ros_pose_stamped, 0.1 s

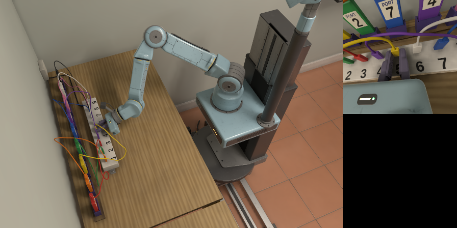R 715 -43 55, 94 0 -34, -1 -100 -1, 15. Base. Camera 728 872 1303, -23 -55 -80, -93 38 0
pose: {position: {x: 0.7153, y: -0.0431, z: 0.0548}, orientation: {x: -0.818, y: 0.005, z: -0.576, w: 0.001}}
gripper: {position: 0.0146}
base: {forward: 0.0000, left: 0.0000, turn_left: 0.000}

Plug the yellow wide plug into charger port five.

pose: {position: {x: 0.7149, y: -0.0431, z: 0.0569}, orientation: {x: -0.818, y: 0.005, z: -0.576, w: 0.001}}
gripper: {position: 0.0000}
base: {forward: 0.0000, left: 0.0001, turn_left: 0.000}
